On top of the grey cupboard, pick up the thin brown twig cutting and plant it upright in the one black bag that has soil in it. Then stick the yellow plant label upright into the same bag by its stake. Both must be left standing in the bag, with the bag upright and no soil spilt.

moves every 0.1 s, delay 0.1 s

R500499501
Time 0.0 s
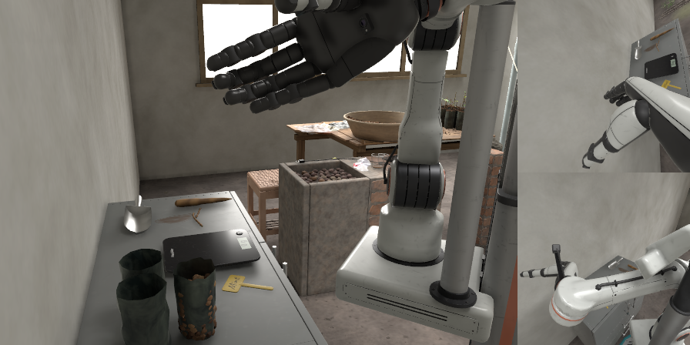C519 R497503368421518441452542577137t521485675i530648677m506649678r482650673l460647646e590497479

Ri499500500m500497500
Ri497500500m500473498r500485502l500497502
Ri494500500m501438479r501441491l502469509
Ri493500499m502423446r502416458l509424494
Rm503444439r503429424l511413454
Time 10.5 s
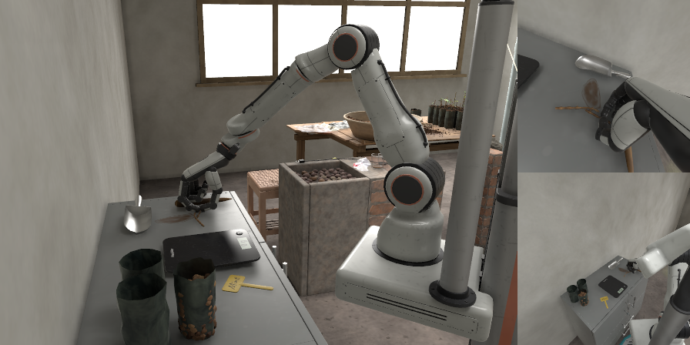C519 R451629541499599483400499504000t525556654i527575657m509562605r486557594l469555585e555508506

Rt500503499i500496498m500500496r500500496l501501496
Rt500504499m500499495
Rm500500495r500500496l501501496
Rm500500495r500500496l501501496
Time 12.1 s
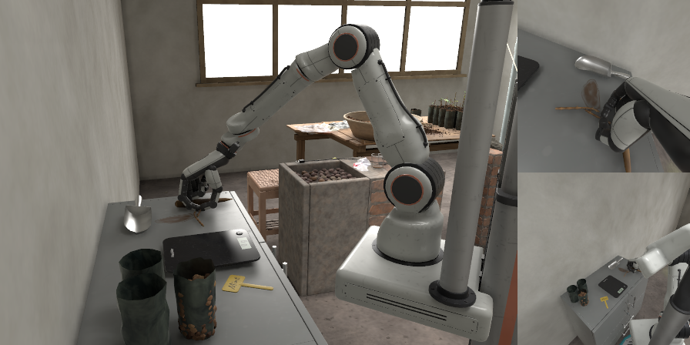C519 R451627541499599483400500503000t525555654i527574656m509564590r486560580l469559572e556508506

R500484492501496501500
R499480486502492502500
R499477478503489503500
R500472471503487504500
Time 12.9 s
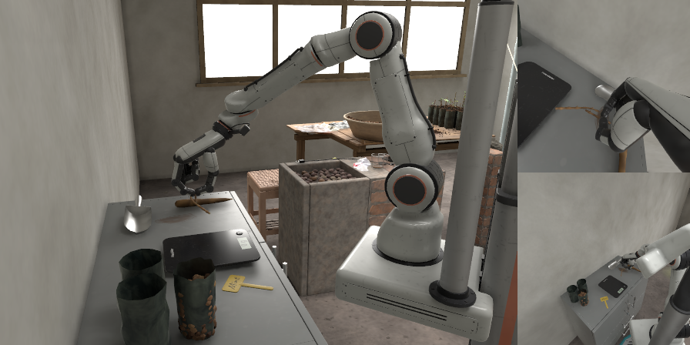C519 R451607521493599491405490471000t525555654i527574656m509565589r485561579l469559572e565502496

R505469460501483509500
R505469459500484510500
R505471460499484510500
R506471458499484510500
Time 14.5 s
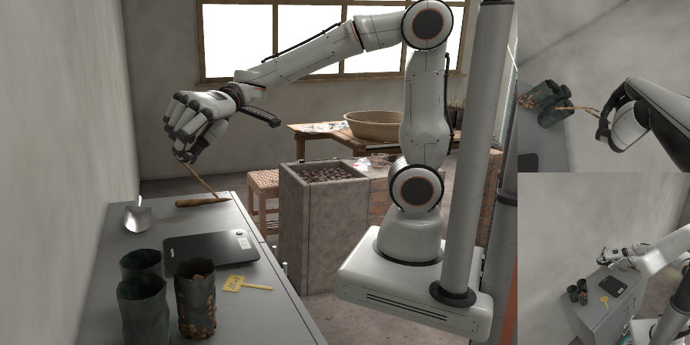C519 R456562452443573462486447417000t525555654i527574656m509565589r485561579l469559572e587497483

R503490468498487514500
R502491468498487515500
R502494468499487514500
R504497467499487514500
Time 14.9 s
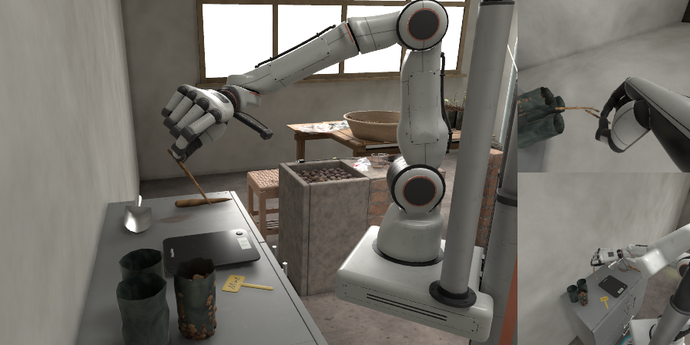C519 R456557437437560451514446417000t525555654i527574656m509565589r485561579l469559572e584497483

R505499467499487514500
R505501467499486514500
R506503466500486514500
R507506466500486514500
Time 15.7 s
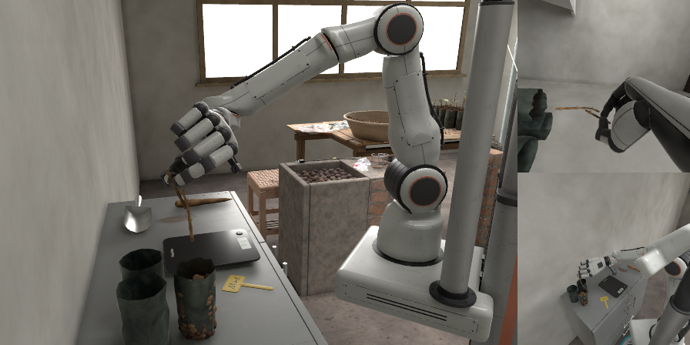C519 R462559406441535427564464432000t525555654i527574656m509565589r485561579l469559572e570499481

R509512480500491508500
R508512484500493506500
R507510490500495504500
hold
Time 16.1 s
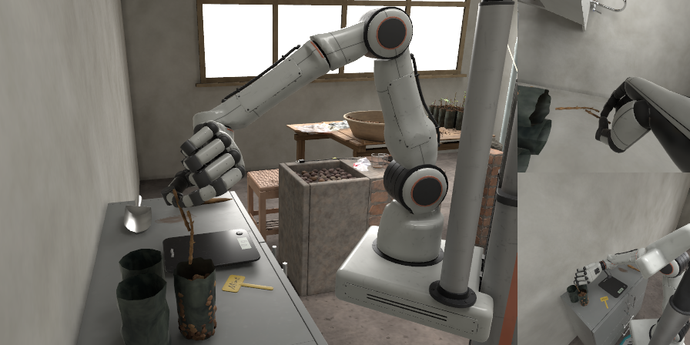C519 R466563398446529421574471440000t525555654i527574656m509565589r485561579l469559572e564501479

hold
hold
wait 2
R501500501
hold
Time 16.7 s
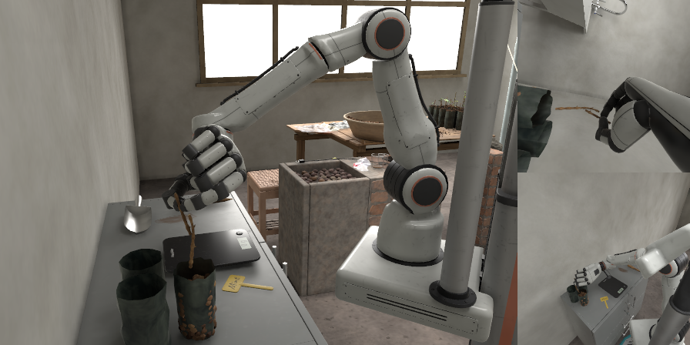C519 R467564397448528419576473441000t525555654i527574656m509565589r485561579l469559572e563501478

hold
R501499501
hold
R501500501
R500509502501500500500
R500518503502500500500
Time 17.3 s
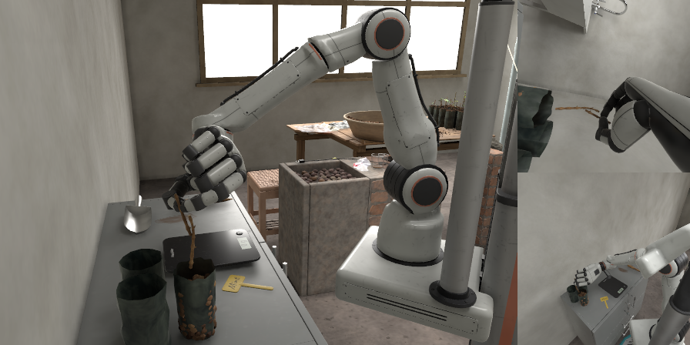C519 R467565397448528420576473441000t524555654i527574656m509565589r485561579l469559572e563502478

R499521503503500501500
R499520503503501501500
R500516502
R502513501
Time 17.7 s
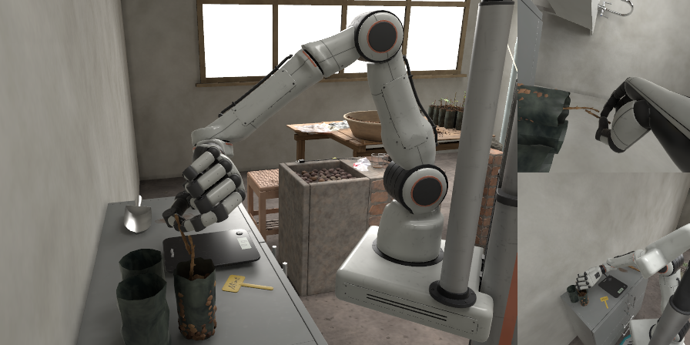C519 R466574398447530421576475440000t524555654i527574656m509565589r485561579l469559572e559503478

R502512501
R501511501
R501511501
R501512501t500504498i500497499
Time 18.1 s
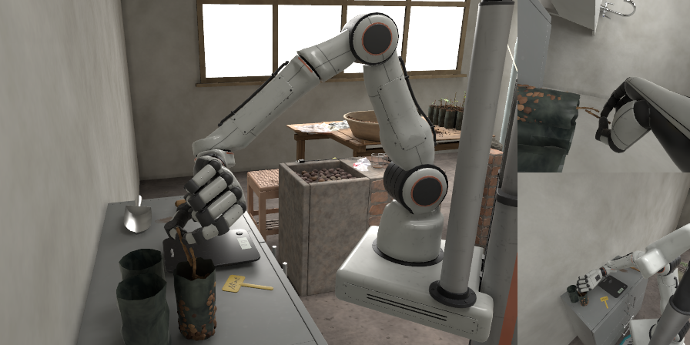C519 R466580398447531421576475439000t524555654i527574657m509565589r485561579l469559572e557504478

R501511501
R501511500
R501511500
R501512501
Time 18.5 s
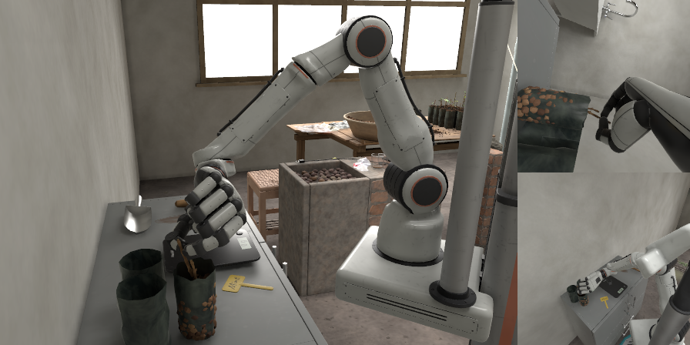C519 R466586398447531421576476439000t524555654i527574657m509565589r485561579l469559572e554505477

R501512501
R501510501
R501505500
hold
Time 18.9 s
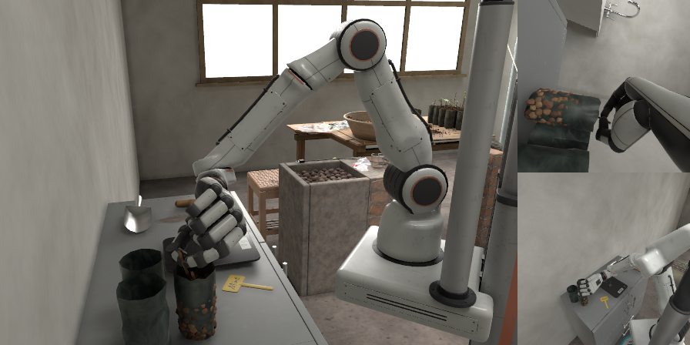C519 R466590398447531421576476439000t524555654i527574657m509565589r485561579l469559572e551507477

hold
hold
hold
hold
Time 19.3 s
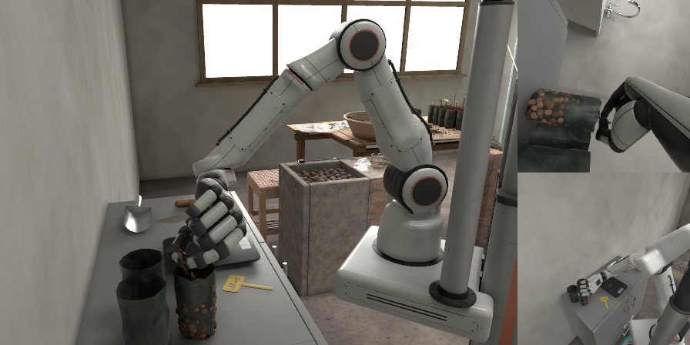C519 R466591398447531421576476439000t524555654i527574657m509565589r485561579l469559572e550507477

hold
hold
hold
hold
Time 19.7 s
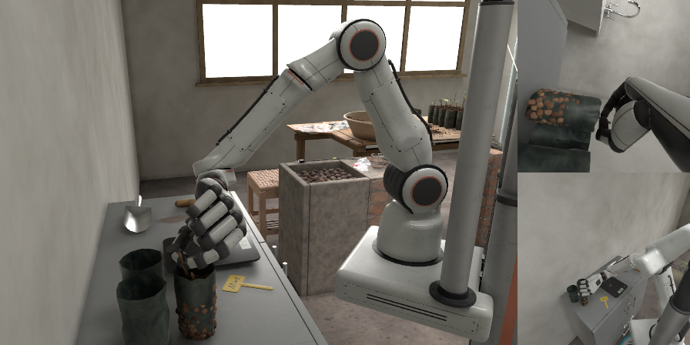C519 R466591398447531421576476439000t524555654i527574657m509565589r485561579l469559572e550507477

R501500501
hold
hold
hold
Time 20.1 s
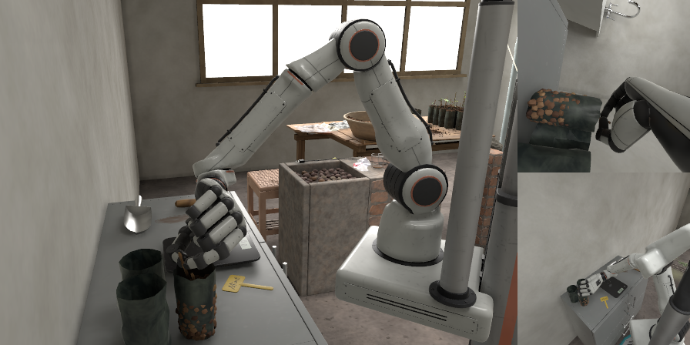C519 R466591398447531421576476439000t524555654i527574657m509565589r485561579l469559572e550507477

Rt500502499i500498499
Rt500501500i500499500
Rt500499500i500501500
Rt500498500i500502500
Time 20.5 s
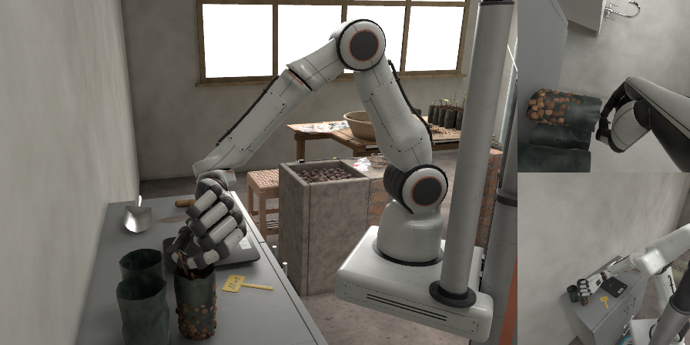C519 R466591398447531421576476439000t524555655i526574657m509565589r485561579l469559572e550507477

Rt500497500i500503500
Rt500493500i499509500m500501504r500499502l500499502
Rt500488501i498514500m500498509r500497509l501497508
Rt500486500i498516500m500499509r500498506l501498505
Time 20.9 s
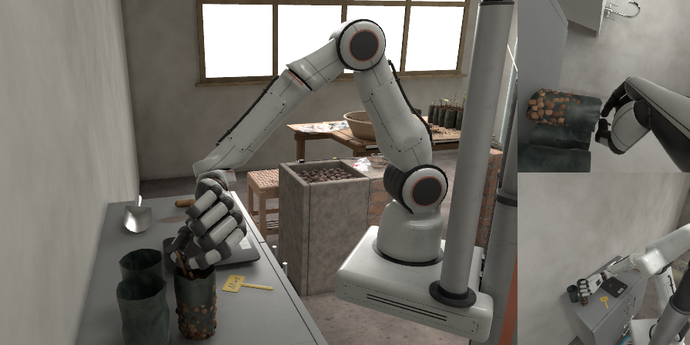C519 R466591398447531421576476439002t524550655i526580657m509565591r485560581l469559573e550507477

Rt500491500m499500508r500498509l501498508
Rm499499507r500499507l501499506
Rm500498506
Rm500500502
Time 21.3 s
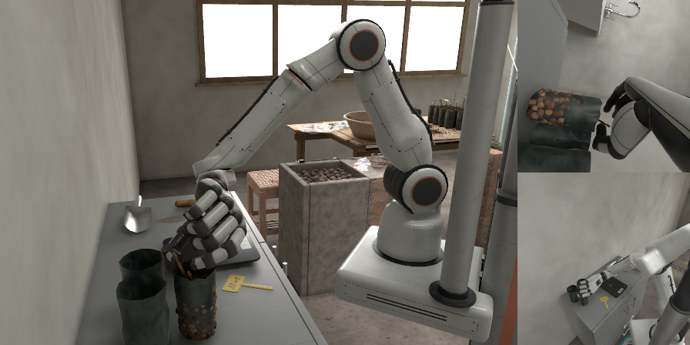C519 R466591398447531421576476439018t524539655i524594657m509563602r486558592l470556583e550507477

Ri500500499m500500502
Rl500500501
Rr500499501
hold
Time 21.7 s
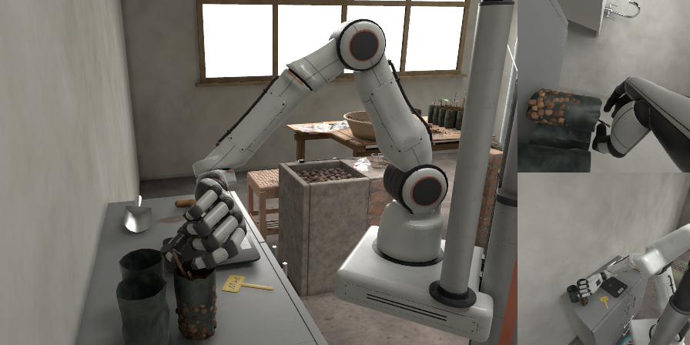C519 R466591398447531421576476439018t524539655i524594656m509562605r486558593l469555584e550507477

hold
hold
R503498502
R505498506
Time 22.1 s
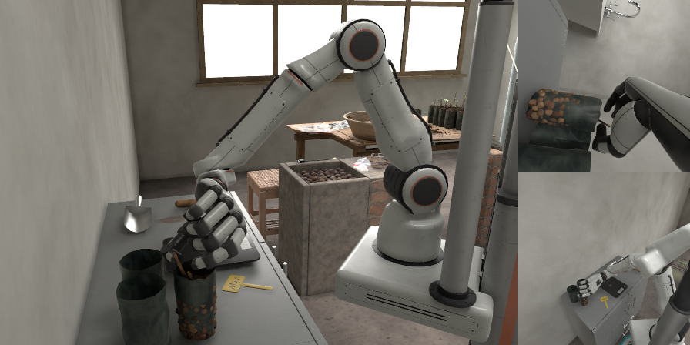C519 R466591398447531421576476439018t524539655i524594656m509562605r486557594l469555585e550507477

R508497510
R509496512500500499500
R512495516501500498500
R515494521502500495500
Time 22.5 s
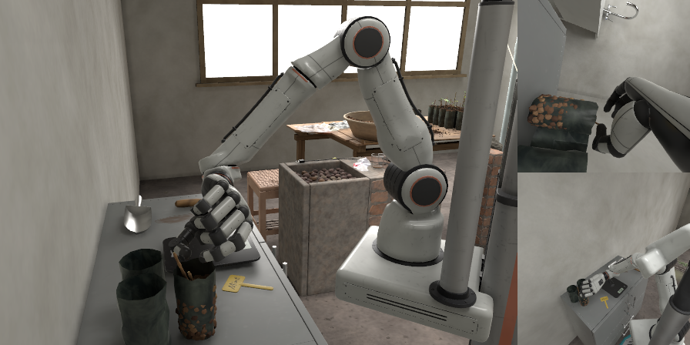C519 R469590403447532421575475439018t524539655i524594656m509562605r486557594l469555585e553505478

R520494527503500492500
R526495534504501489500
R529496537505502486500
R530497536506502484500
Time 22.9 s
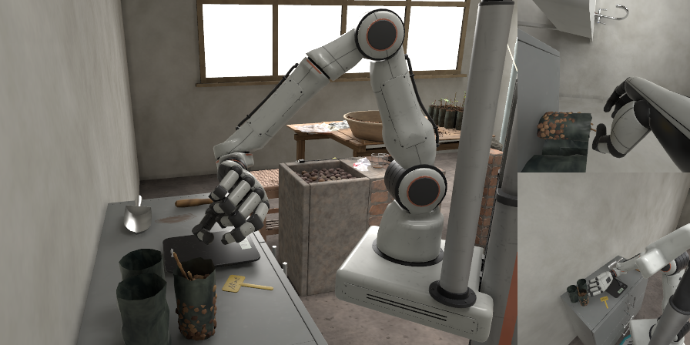C519 R479589416451542424570468437018t524539655i524594656m509562605r486557594l469555585e562502482

R527499533507502482500
R521501528508503482500
R515502523508504483500
R510502520507504483500
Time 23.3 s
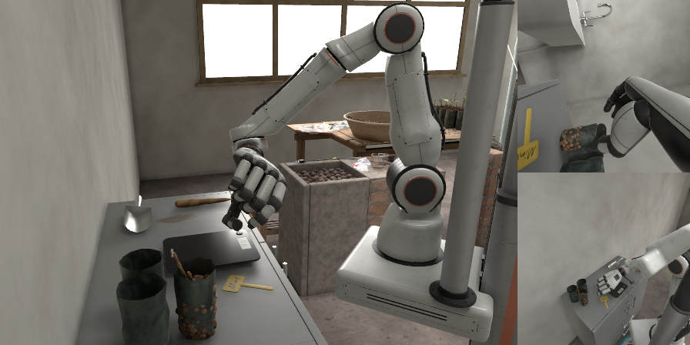C519 R490590430461561431558458430018t524539655i524594656m509562605r486557594l469555585e573499484

R505503517508505483500
R499504513508505483500
R494504510508505484500
R489505507508506484500
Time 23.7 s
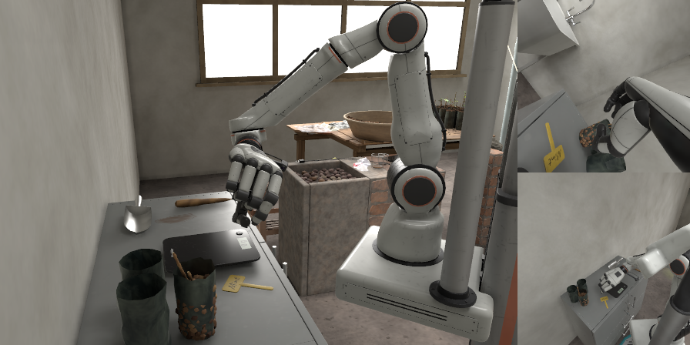C519 R492592437474577442540454421018t524539655i524594656m509562605r486557594l469555585e575498485

R486506504508506484500
R484507502508506485500
R482508501508507486500
R482509500509507486500
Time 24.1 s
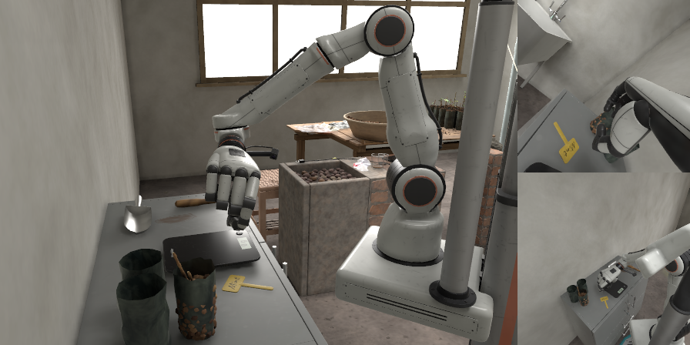C519 R485596439490588454521456413018t524539655i524594656m509562605r486557594l469555585e568500485

R484510500509507486500
R486511499508507486500
R487512500508507486500
R489513501509508486500
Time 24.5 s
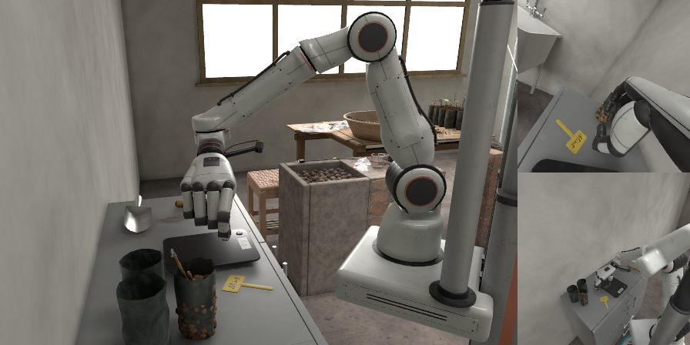C519 R480601439506593464505464407018t524539655i524594656m509562605r486557594l469555585e559503485

R493513503509508487500
R496514505508508488500
R499514507508507488500
R501513509509507487500
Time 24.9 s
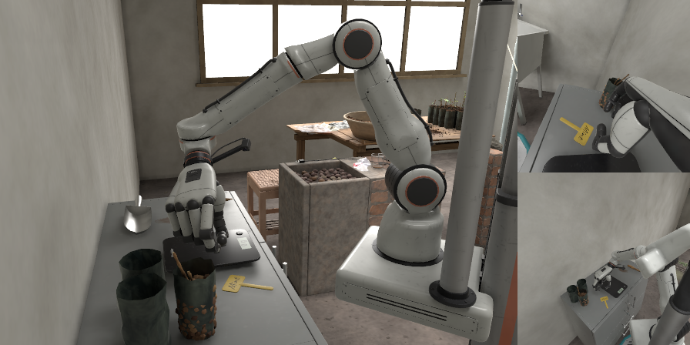C519 R477609442526594476485479403018t524539655i524594656m509562605r486557594l469555585e551506484

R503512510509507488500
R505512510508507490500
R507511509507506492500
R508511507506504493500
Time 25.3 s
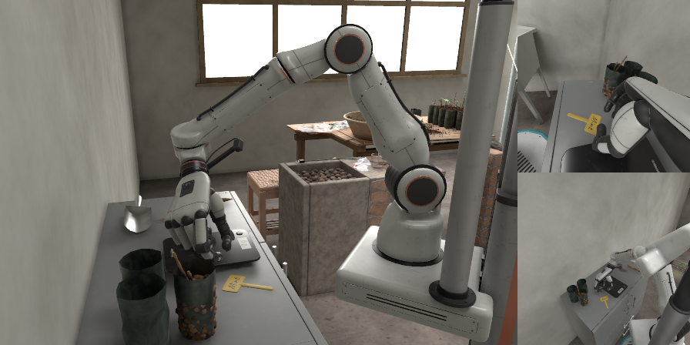C519 R478614446539590483474494404018t524539655i524594656m509562605r486557594l469555585e547509484

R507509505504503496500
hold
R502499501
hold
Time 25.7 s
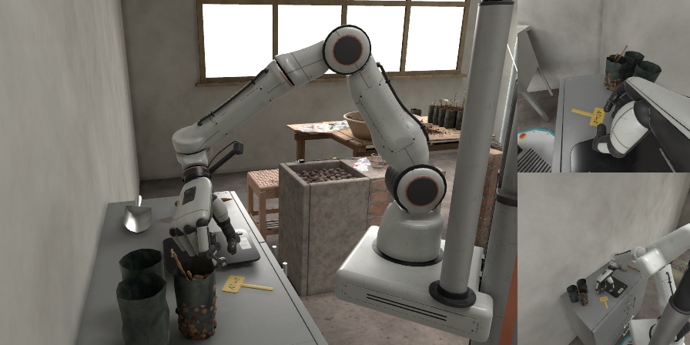C519 R481618448545588487469502405018t524539655i524594656m509562605r486557594l469555585e546509484

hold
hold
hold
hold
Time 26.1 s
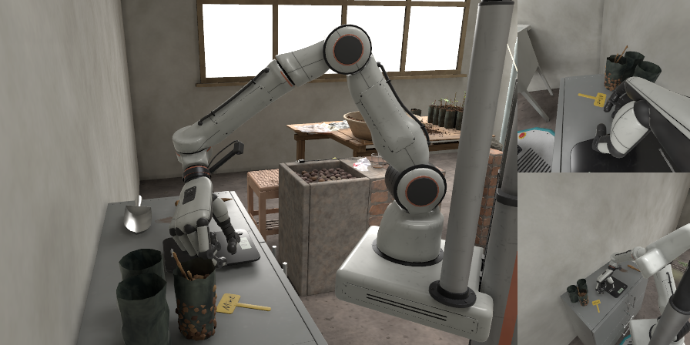C519 R481617448545588487469502405018t524539655i524594656m509562605r486557594l469555585e546509484

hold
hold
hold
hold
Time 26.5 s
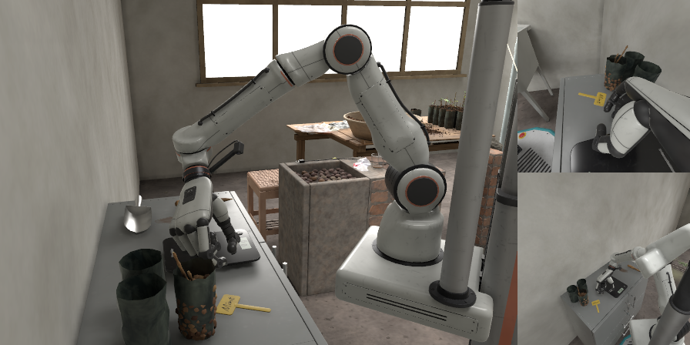C519 R481617448545588487469502405018t524539655i524594656m509562605r486557594l469555585e546509484

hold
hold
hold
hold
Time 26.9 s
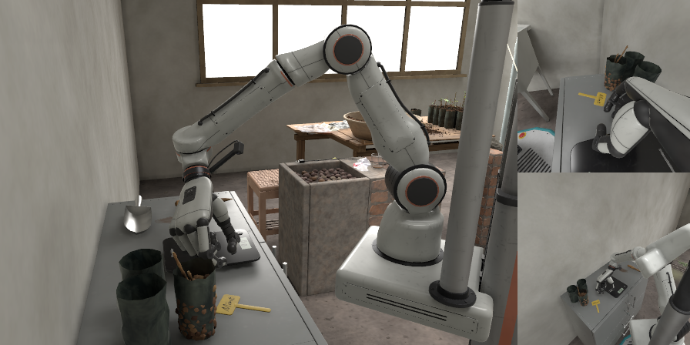C519 R481617448545588487469502405018t524539655i524594656m509562605r486557594l469555585e546509484

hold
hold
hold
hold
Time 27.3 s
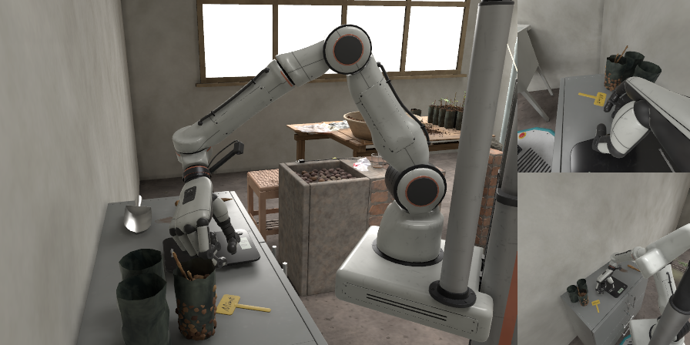C519 R481617448545588487469502405018t524539655i524594656m509562605r486557594l469555585e546509484

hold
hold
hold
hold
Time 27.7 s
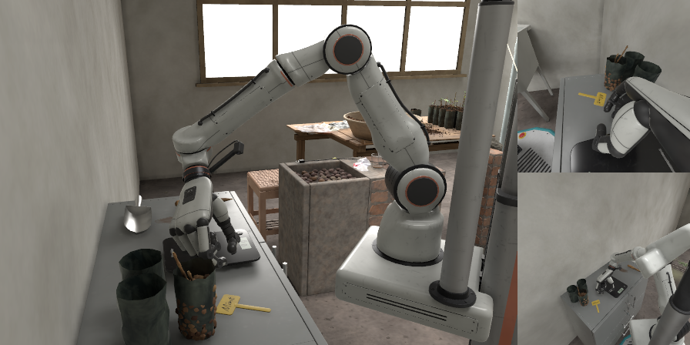C519 R481617448545588487469502405018t524539655i524594656m509562605r486557594l469555585e546509484

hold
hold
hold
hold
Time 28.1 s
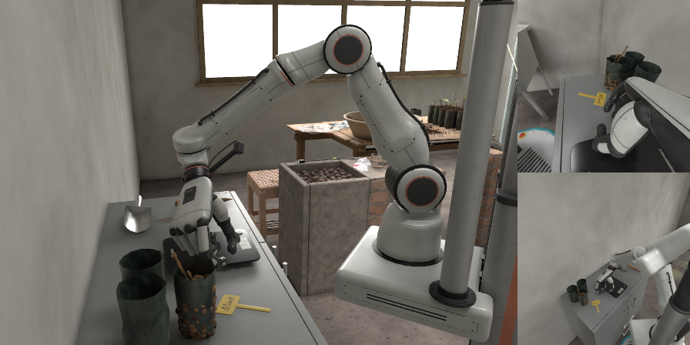C519 R481617448545588487469502405018t524539655i524594656m509562605r486557594l469555585e546509484

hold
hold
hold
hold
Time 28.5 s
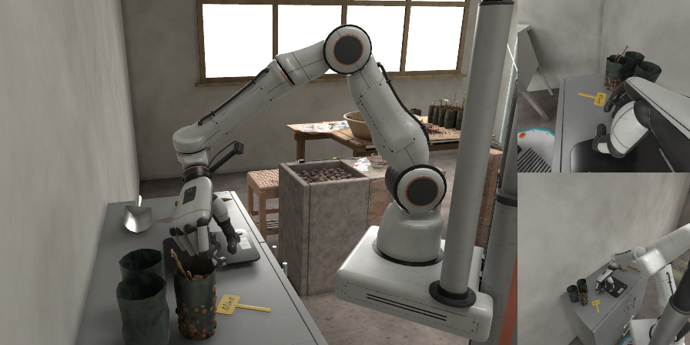C519 R481617448545588487469502405018t524539655i524594656m509562605r486557594l469555585e546509484

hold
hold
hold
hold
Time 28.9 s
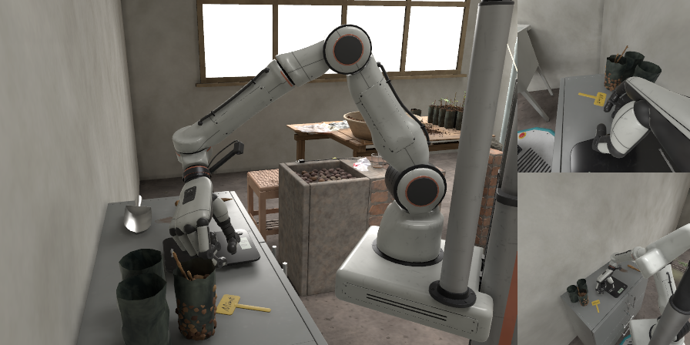C519 R481617448545588487469502405018t524539655i524594656m509562605r486557594l469555585e546509484

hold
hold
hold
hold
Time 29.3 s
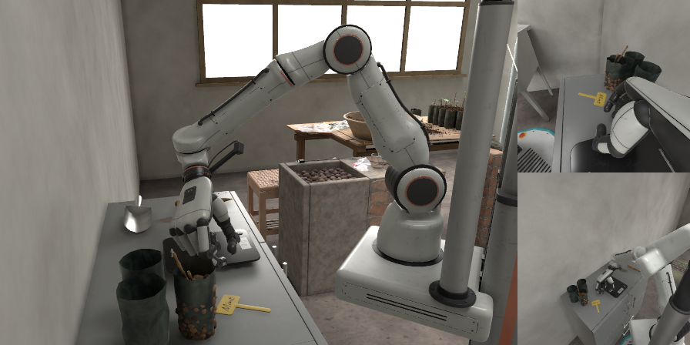C519 R481617448545588487469502405018t524539655i524594656m509562605r486557594l469555585e546509484

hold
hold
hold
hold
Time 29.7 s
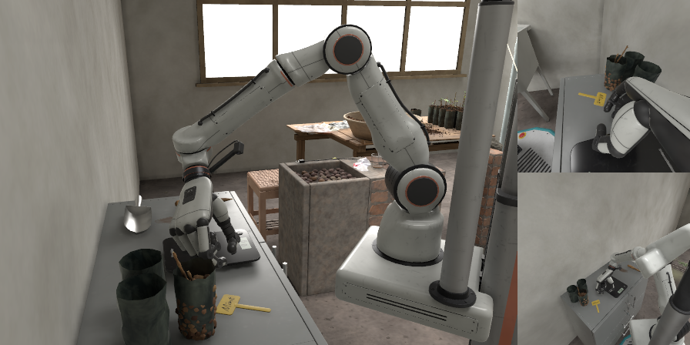C519 R481617448545588487469502405018t524539655i524594656m509562605r486557594l469555585e546509484

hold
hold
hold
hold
